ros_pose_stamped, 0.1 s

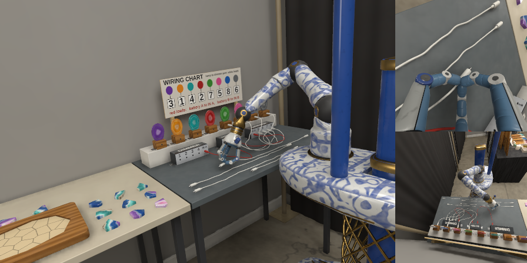R 452 214 852, 0 56 -83, 88 40 27, 1, tips 0 -9 133, 5 3 130, -8 6 133. Base. Camera -491 943 1347, 81 -52 -26, -56 -82 -11
pose: {position: {x: 0.4517, y: 0.2140, z: 0.8520}, orientation: {x: -0.486, y: -0.824, z: -0.250, w: 0.149}}
gripper: {position: 0.0013}
thumb: {thumb_x: 0.0000, thumb_y: -0.0091, thumb_z: 0.1326}
index: {index_x: 0.0055, index_y: 0.0034, index_z: 0.1299}
middle: {middle_x: -0.0081, middle_y: 0.0065, middle_z: 0.1328}
base: {forward: 0.0000, left: 0.0000, turn_left: 0.000}

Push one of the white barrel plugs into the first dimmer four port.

pose: {position: {x: 0.4545, y: 0.2142, z: 0.8598}, orientation: {x: -0.506, y: -0.811, z: -0.257, w: 0.140}}
gripper: {position: 0.0000}
thumb: {thumb_x: 0.0000, thumb_y: -0.0001, thumb_z: 0.1266}
index: {index_x: -0.0015, index_y: -0.0006, index_z: 0.1249}
middle: {middle_x: 0.0029, middle_y: -0.0015, middle_z: 0.1238}
base: {forward: 0.0002, left: 0.0000, turn_left: -0.001}
